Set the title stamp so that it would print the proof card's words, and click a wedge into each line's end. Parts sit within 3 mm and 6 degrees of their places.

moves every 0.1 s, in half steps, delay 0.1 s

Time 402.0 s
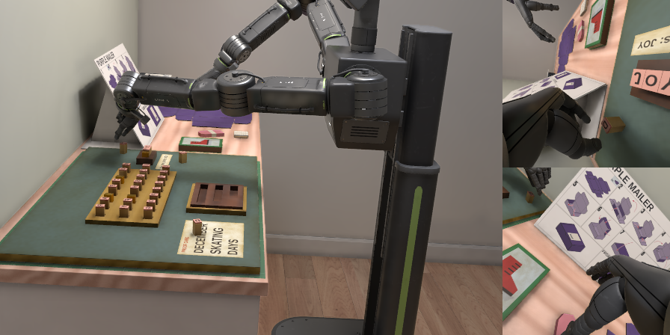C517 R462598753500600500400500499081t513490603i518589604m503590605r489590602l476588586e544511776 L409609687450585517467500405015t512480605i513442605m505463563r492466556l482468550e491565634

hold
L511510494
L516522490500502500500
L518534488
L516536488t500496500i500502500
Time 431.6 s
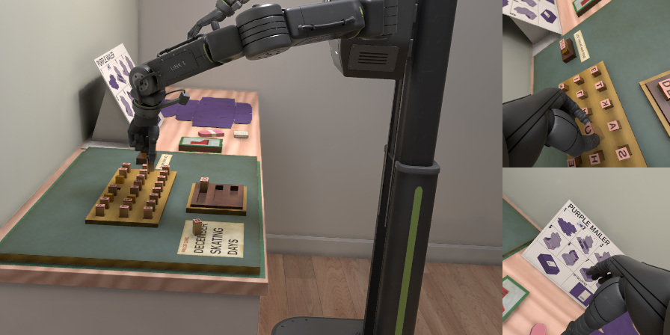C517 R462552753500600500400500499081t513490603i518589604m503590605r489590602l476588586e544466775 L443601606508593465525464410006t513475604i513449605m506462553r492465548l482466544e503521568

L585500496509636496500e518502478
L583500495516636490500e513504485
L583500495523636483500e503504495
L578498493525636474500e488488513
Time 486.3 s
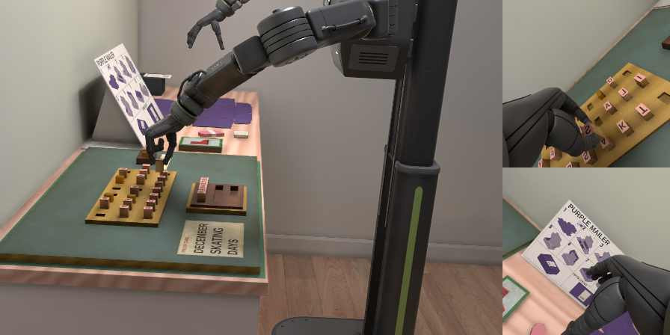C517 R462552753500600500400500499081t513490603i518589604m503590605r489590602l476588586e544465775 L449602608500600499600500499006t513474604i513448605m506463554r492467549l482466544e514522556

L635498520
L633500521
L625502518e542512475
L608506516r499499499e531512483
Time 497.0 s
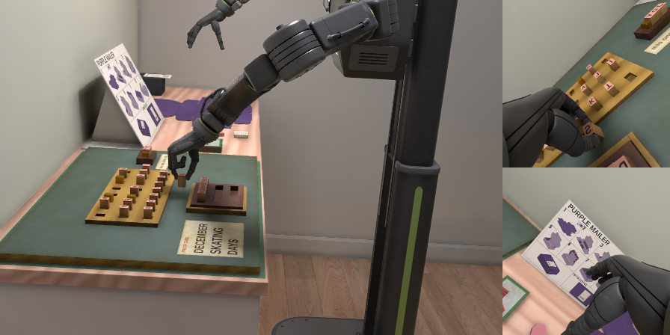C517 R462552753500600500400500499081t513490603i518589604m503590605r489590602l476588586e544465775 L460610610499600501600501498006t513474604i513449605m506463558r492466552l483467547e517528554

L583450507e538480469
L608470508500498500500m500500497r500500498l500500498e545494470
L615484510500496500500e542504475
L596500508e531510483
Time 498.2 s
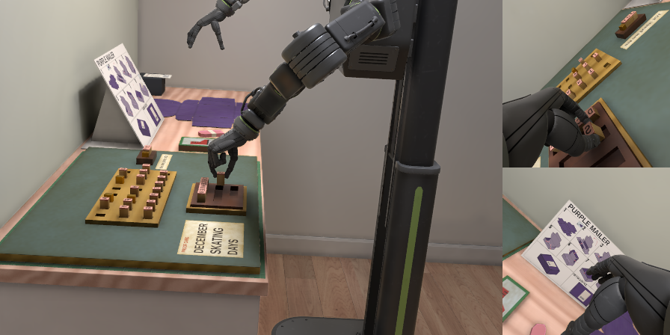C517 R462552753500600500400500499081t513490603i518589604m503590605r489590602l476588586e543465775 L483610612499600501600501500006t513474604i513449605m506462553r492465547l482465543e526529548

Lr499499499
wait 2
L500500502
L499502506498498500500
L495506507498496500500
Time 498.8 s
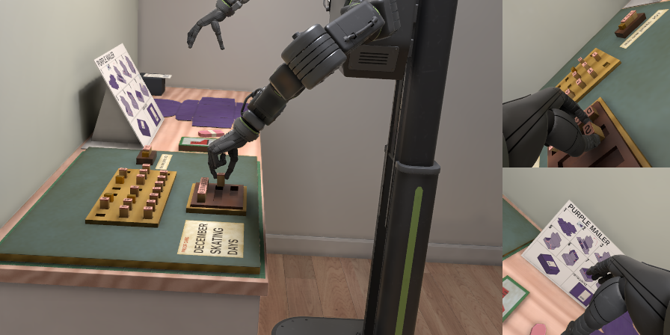C517 R462552753500600500400500499081t513490603i518589604m503590605r489590602l476588586e543465775 L483610612499600501600501500006t513474604i513449605m506462553r491464547l482464543e526529548

L495508507
L497512505500498502500
L501514504
L503514503501500504500
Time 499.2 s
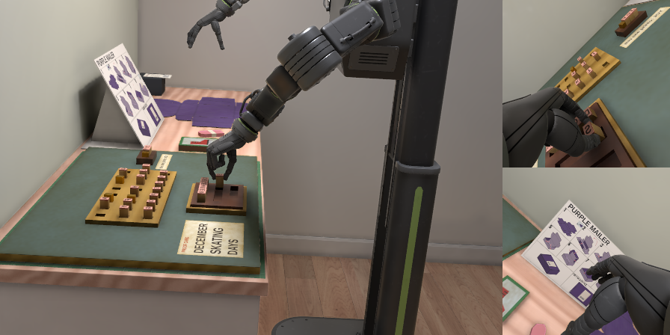C517 R462552753500600500400500499081t513490603i518589604m503590605r489590602l476588586e543465775 L482611613499600500600501502006t513474604i513449605m506462553r491464547l482464543e524531550

L503514503
L503512503
hold
hold
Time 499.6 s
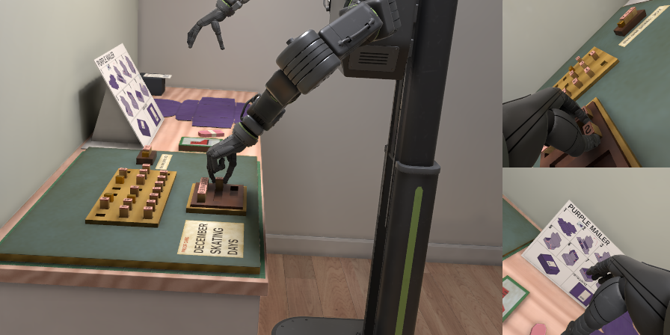C517 R462552753500600500400500499081t513490603i518589604m503590605r489590602l476588586e543465775 L482614614498600500600502502006t513474604i513449605m506462553r491464547l482464543e524532551

hold
hold
Lt501493498i501506498
L500500502t500499500i500501500
Lt500501500i500499500
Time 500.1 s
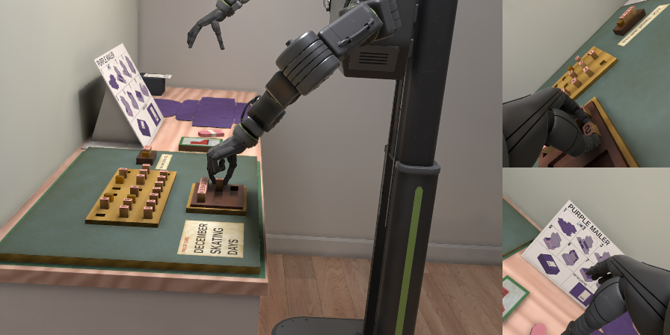C517 R462552753500600500400500499081t513490603i518589604m503590605r489590602l476588586e543465775 L482614614498600500600502502006t513475604i514449605m506462553r491464547l482464543e524533551

Lt500502500i500499500
L502500500t500502500i500498500
hold
L504498499
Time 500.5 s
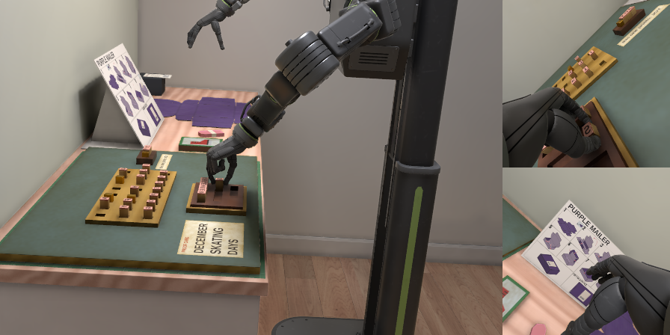C517 R462552753500600500400500499081t513490603i518589604m503590605r489590602l476588586e543465775 L482614614498600500600502502010t513477604i513447605m506462553r491464547l482464543e523533551

L502496500t501500500i500498500
L502486500
L502476500t500501500i500498500e497484497
L498466500t500502500i500497500m500501503r500501502l500501502
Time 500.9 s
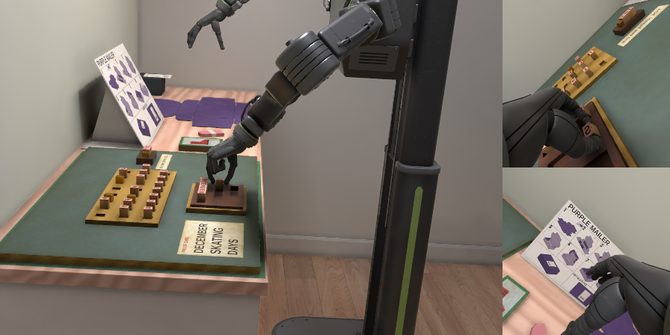C517 R462552753500600500400500499081t513490603i518589604m503590605r489590602l476588586e543465775 L482614614498600500600502502011t513477604i513445605m506462553r491464547l482464543e524533551

L490460500t499502500i499497500m500501506r500501503l500501503
L467460499t499502500m500501506r500502506l500501503
L444466498m499500505r500500504l501502504
L418474497m499500502r500500502l501501503
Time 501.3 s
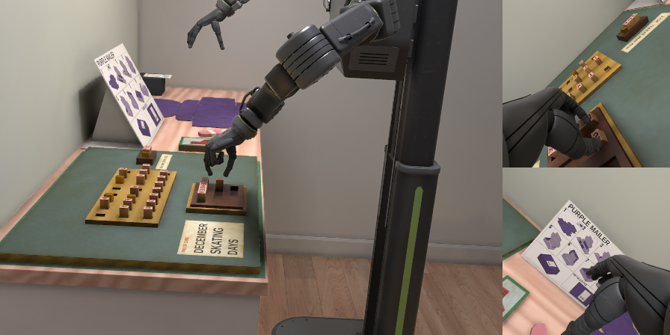C517 R462552753500600500400500499081t513490603i518589604m503590605r489590602l476588586e543465775 L480609614498600500600502502014t513479604i513442605m506464558r491466550l481466545e523529550

L399482495500502498500m500500502r500500502l500500502e460480525
L387488496m500500502l500500501e450476533
L383492496r500500502l500500501
L391498497
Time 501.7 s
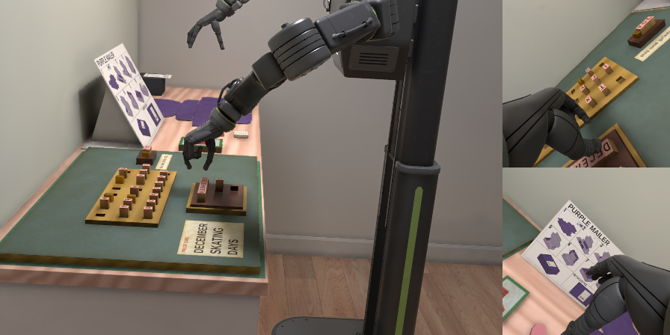C517 R462552753500600500400500499081t513490603i518589604m503590605r489590602l476588586e543465775 L466606614499600500600501501015t513480604i513441605m505464561r491466554l482467548e518526553

L405502498502500500500r500500501l501500501
L432510498
L456516497
L479514498r500500501
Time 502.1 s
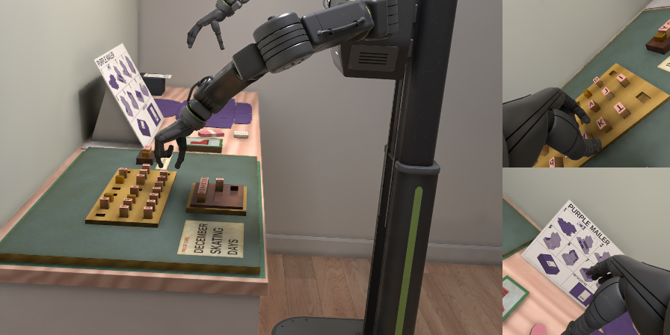C517 R462552753500600500400500499081t513490603i518589604m503590605r489590602l476588586e544465775 L451606614500600500600500501015t513480604i513441605m505464562r491466555l482467549e512525558

hold
hold
hold
hold
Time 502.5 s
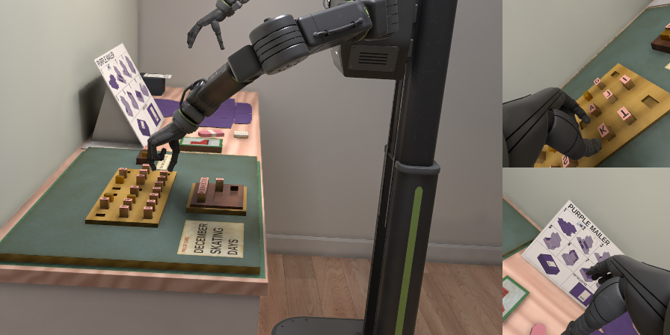C517 R462552753500600500400500499081t513490603i518589604m503590605r489590602l476588586e544465775 L448608614500600501600500501015t513480604i513441605m505464562r491466556l482467550e510526560

L499512506
L499524515500502500500
L497536517
L499536515t500497500i500503500
L502530508t500495500i500505500
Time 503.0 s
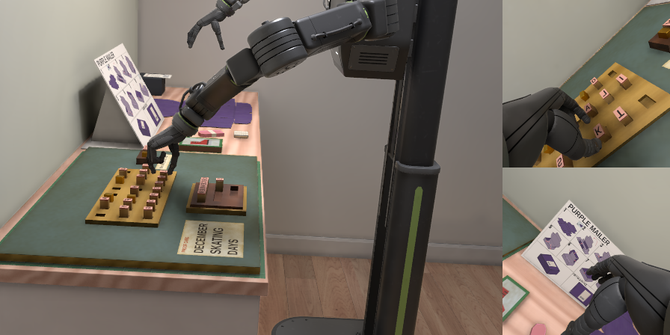C517 R462552753500600500400500499081t513490603i518589604m503590605r489590602l476588586e544465775 L447611615500600501600500500015t513480604i513441605m505464562r491466556l482467550e509528562

L502520502i500505500
L502512500t500496500i500505500
Lt500496500i501505500
Lt500498500i500501500
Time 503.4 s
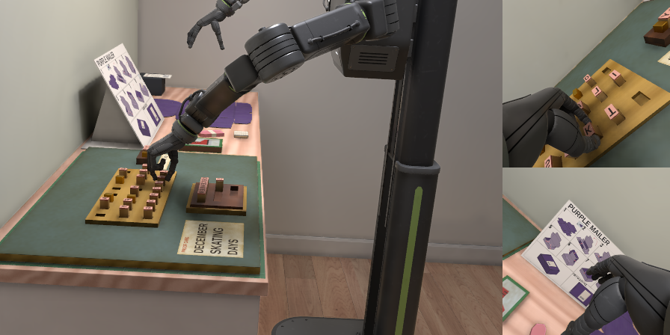C517 R462552753500600500400500499081t513490603i518589604m503590605r489590602l476588586e544465775 L447615616500600501600500500008t513475604i513446606m505464562r491466556l482467550e509531563

Lt500496499i500505499r500500499
L502496500t501492498i501509497m500500498r500500498l500500499
L502492500t501489496i502513495m500500497l500500498
L502480500i502512496r500500498e496484499
L504464499t501487496i502512496m500500497r500500498l501500498
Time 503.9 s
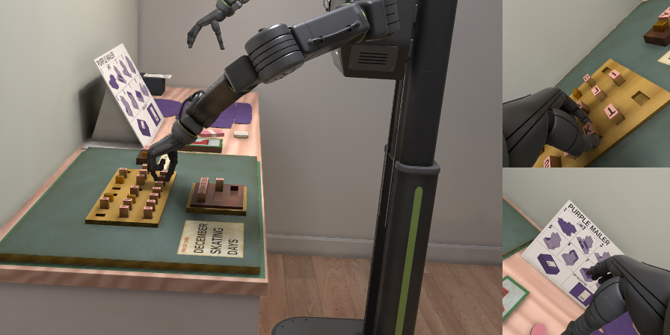C517 R462552753500600500400500499081t513490603i518589604m503590605r489590602l476588586e543465775 L447615616500600501600500500006t513475604i513449605m505463561r491466554l482467549e509531563

L504446499500506498500r500500498l501500498
L508434498499514494500m500500497r500500498
L516440497497538484500
L525452495495564475500m500500497r500500498l500500498e503428485
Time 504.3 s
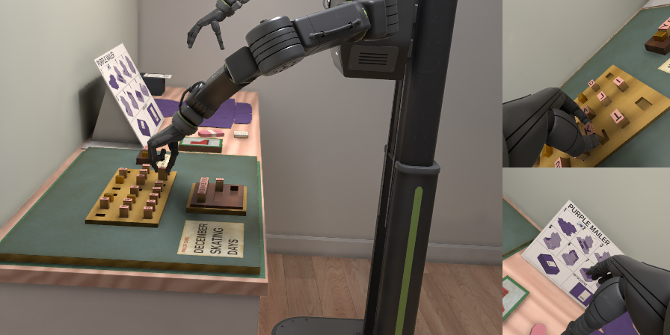C517 R462552753500600500400500499081t513490603i518589604m503590605r489590602l476588586e544465775 L447608616500600500600500498006t513474604i513449605m505463557r492466552l483467546e509526561

L534470495491592467500e486416503
Re496500499 L540478494486610464500e481424514
L542486495481622469500m500499498r500499498l500499498e486466513
L546490496480628474500e493502508
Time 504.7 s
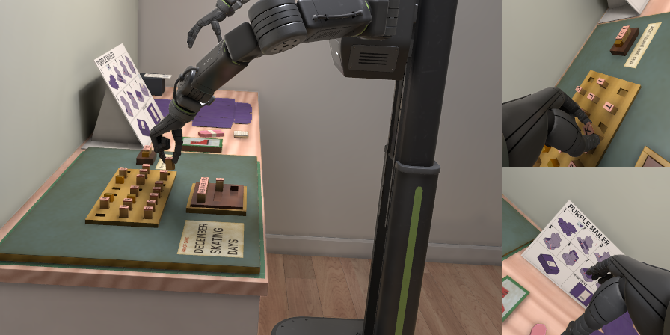C517 R462552753500600500400500499081t513490603i518589604m503590605r489590602l476588586e543465775 L453603615515599492590483459006t513474604i513449605m505463555r492466550l482467545e508515560

L553496497479634480500
L556498496481636486500
L560498493486636491500r500499499l500499500
L560498493491636496500e500508500
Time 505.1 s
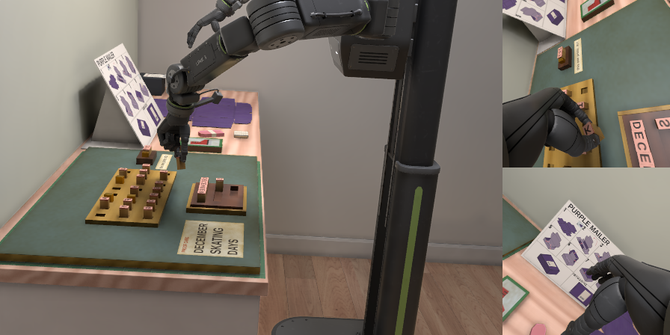C517 R462552753500600500400500499081t513490603i518589604m503590605r489590602l476588586e543465775 L460602613513594470541467415006t513474604i513449605m505462553r492465548l482466543e508515561

L561500489502636498500e505510495
L561500487509638496500
L558500484516638490500
L558500484521636485500e502518500
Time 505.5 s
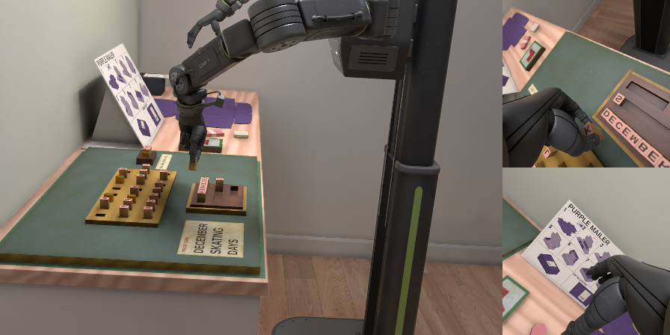C517 R462552753500600500400500499081t513490603i518589604m503590605r489590602l476588586e544465775 L468601612490594466475465410006t513474604i513449605m505462553r492464548l482465543e509516560

L554498482524636477500e488510513
L552500485524634468500e472504531
L546502486521624463500e454490551
L541504489514610462500e444482565
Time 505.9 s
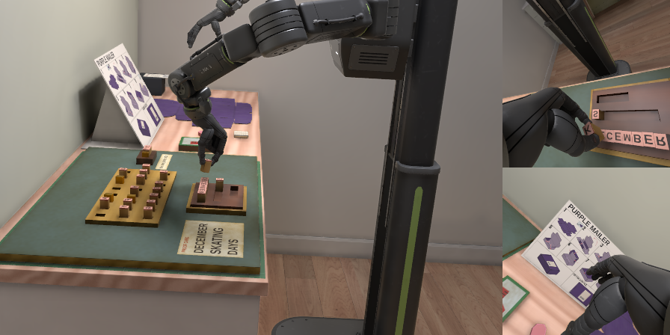C517 R462552753500600500400500499081t513490603i518589604m503590605r489590602l476588586e543465775 L476602610482598488418479447006t513474604i513449605m505462553r492464548l482465543e509518560

L529508492508582470500e450484562
L519514494502556479500e462494551
L511526494499530488500
L507538496
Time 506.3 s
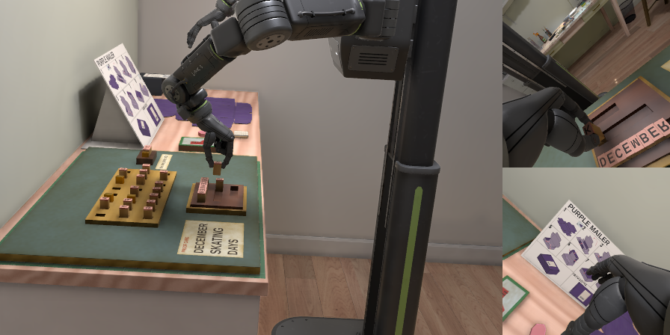C517 R462552753500600500400500499081t513490603i518589604m503590605r489590602l476588586e544465775 L481603609497600501400497494006t513474604i513449605m505462553r492464548l482465543e502516569

L503540497
L503536497500502500500
L502522498
L502512500
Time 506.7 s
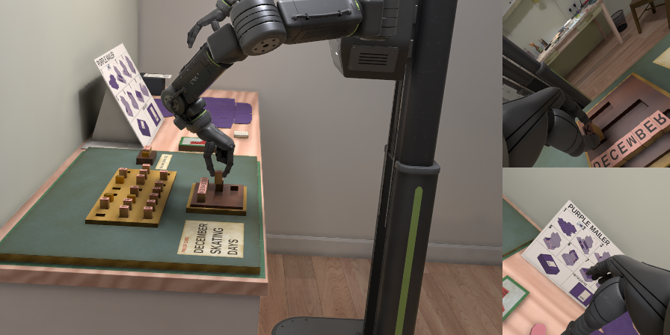C517 R462552753500600500400500499081t513490603i518589604m503590605r489590602l476588586e544465775 L482609609500600500400500500006t513474604i513449605m505462553r492464548l482465543e500519572

hold
hold
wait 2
L504500501
L504504501
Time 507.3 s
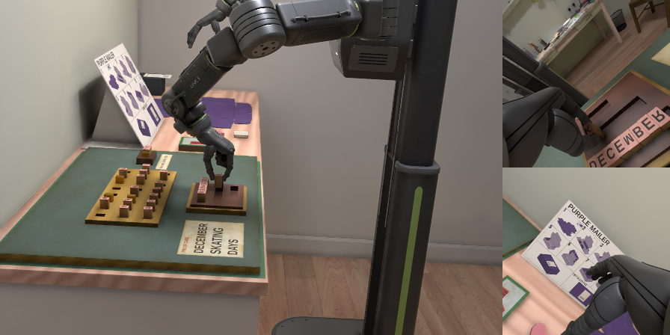C517 R462552753500600500400500499081t513490603i518589604m503590605r489590602l476588586e544465775 L482610609500600500400500500006t513474604i513449605m505462553r492464548l482465543e500520572

L507508503
L507510503500498500500
L505512503
L502514502
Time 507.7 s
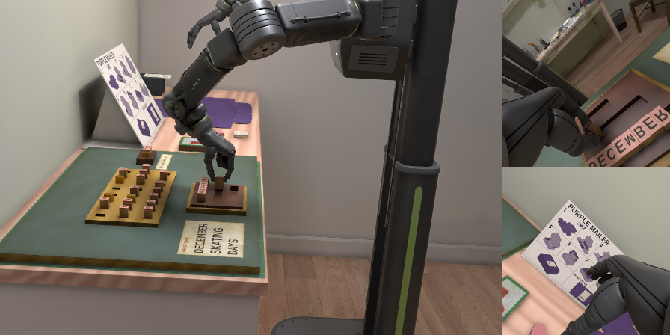C517 R462552753500600500400500499081t513490603i518589604m503590605r489590602l476588586e544465775 L483611610500600500400500500006t513474604i513449605m505462553r492464548l482465543e500521572

L500514502
L500514502500500498500
L500510502t502487496r500499499
hold
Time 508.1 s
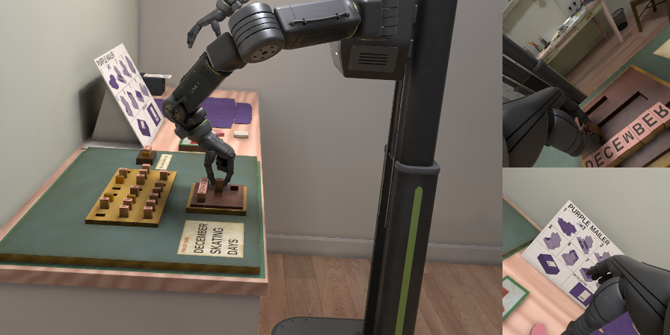C517 R462552753500600500400500499081t513490603i518589604m503590605r489590602l476588586e544465775 L482614610500600500400500499006t513474604i513449605m505462553r492464548l482465543e499523573

L502502502
hold
hold
Lt501492498i501507498
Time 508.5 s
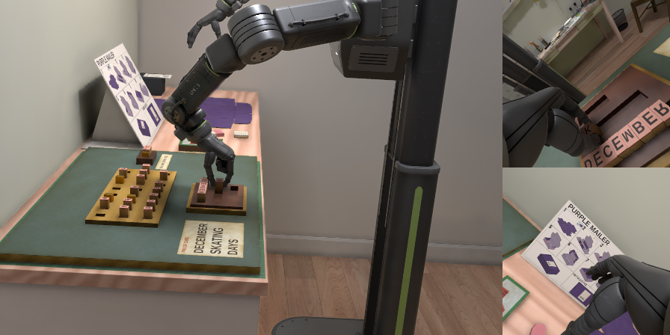C517 R462552753500600500400500499081t513490603i518589604m503590605r489590602l476588586e544465775 L482614610501600500400501499006t513474604i513449605m505462553r492464547l482465543e499523574

L502500502t500499500i500501500
Lt500501500i500499500
Lt500501500i500499500
Lt500502500i500498500
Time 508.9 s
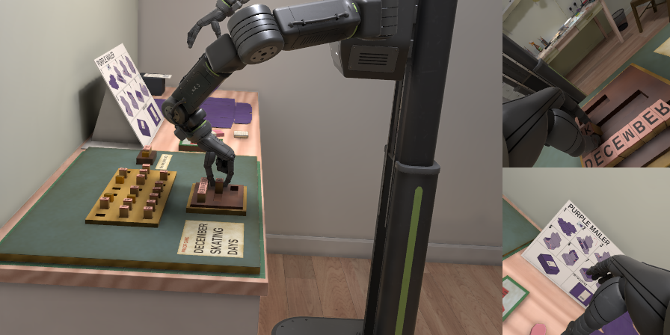C517 R462552753500600500400500499081t513490603i518589604m503590605r489590602l476588586e544465775 L482614610501600500400501499008t513476604i513447606m505462553r492464547l482465543e499523574

hold
L502498500
L502494498i500498500m500501503r500501503l500501502
L502486498m500502504
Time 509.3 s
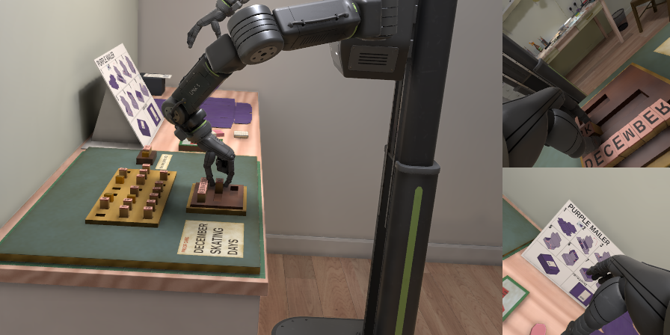C517 R462552753500600500400500499081t513490603i518589604m503590605r489590602l476588586e544465775 L483614611501600500400501499011t513477604i513445606m505462553r492464547l482465543e499524574

L502476498t500502500i500498500m500501506r500502506l500502505e501482496
L500466500500494502500t500503500i500497500r500500503l500501503e502474491
L498460498499486506500r500499503l500500503
L489462496497462515500m500500502r500500502
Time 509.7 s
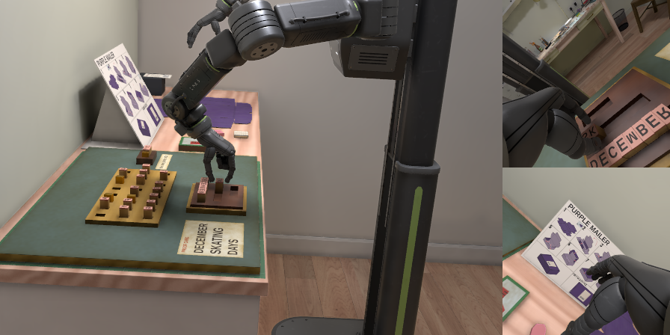C517 R462552753500600500400500499081t513490603i518589604m503590605r489590602l476588586e544465775 L482611610500600500400500498014t513479604i513442606m505464559r492465552l482467547e499521573

L480468494495436524500m500500502r500501503l501501502
L470476492491408533500
L461484492486388538500m500500502l500500501
L456490493481376535500e542498450
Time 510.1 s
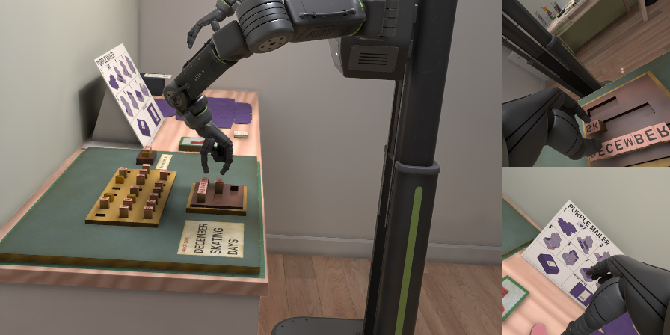C517 R462552753500600500400500499081t513490603i518589604m503590605r489590602l476588586e544465775 L478606610488599494407487465015t513480604i513441606m505464561r492466555l482467550e503517567

L452494494478370529500e531502465
L450498494478366521500m500499500e518498480
L448498495481366514500e510500490
L445498493487364507500e505504495
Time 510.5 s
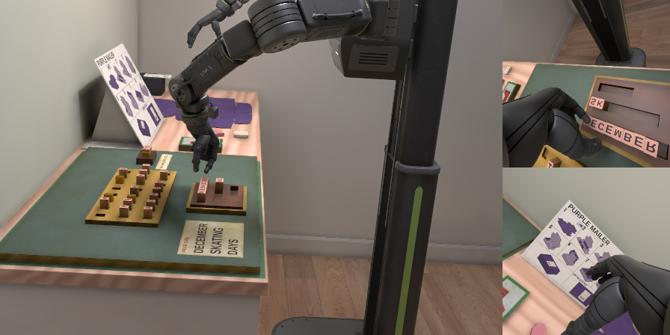C517 R462552753500600500400500499081t513490603i518589604m503590605r489590602l476588586e543465775 L471605608485595472453468418015t513480604i513441606m505464562r492466555l482467550e509516560

L443498492495366503500e503506497
L444500487503366503500e505502495
L444498485511366504500e509498492
L445498483519366510500e521508481
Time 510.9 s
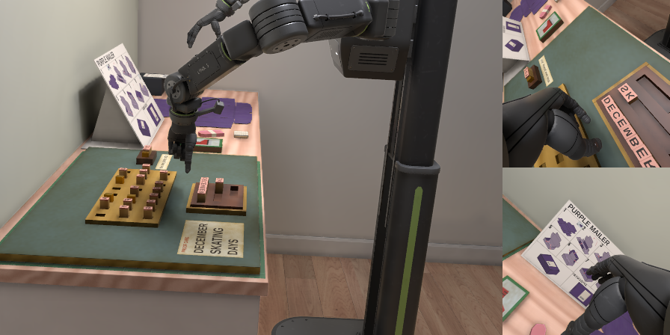C517 R462552753500600500400500499081t513490603i518589604m503590605r489590602l476588586e544465774 L463605606507593465519465408015t513480604i513441606m506463562r492466555l482467550e509516560

L447498483524366515500
L451498482526366525500
L455500481525368531500
L458502484520380537500
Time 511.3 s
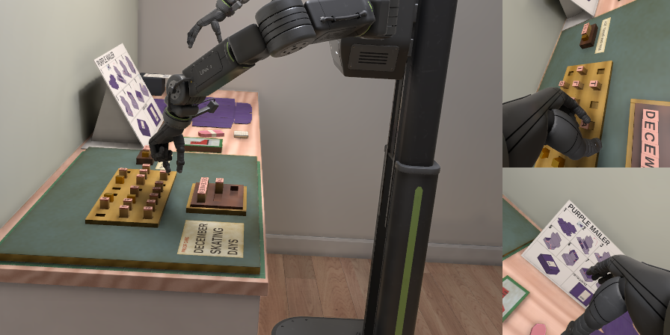C517 R462552753500600500400500499081t513490603i518589604m503590605r489590602l476588586e543465775 L455605604518597486578477442015t513480604i513441606m506463562r492466555l482467550e512517556

L465506489514394538500
L472510494509422533500
L481514496505448525500
L489512498503470516500
